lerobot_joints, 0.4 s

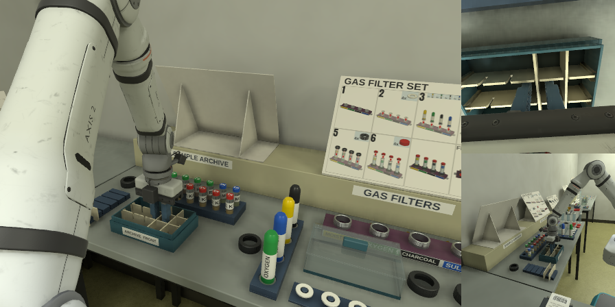R joints -36 37 109 1 34 22, 473 302 30, 0 1 -100, 22 -98 -1, 20. Torso joints 524. Camera 42 -227 486, 75 54 -37, 60 -80 3
{"j1.pos": -36.0, "j2.pos": 37.3, "j3.pos": 108.8, "j4.pos": 1.0, "j5.pos": 33.5, "j6.pos": 22.4, "grip.pos": 18, "t1.pos": 523.8}

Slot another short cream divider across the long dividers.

{"j1.pos": -36.0, "j2.pos": 36.3, "j3.pos": 108.9, "j4.pos": 0.9, "j5.pos": 34.4, "j6.pos": 22.5, "grip.pos": 19, "t1.pos": 523.9}
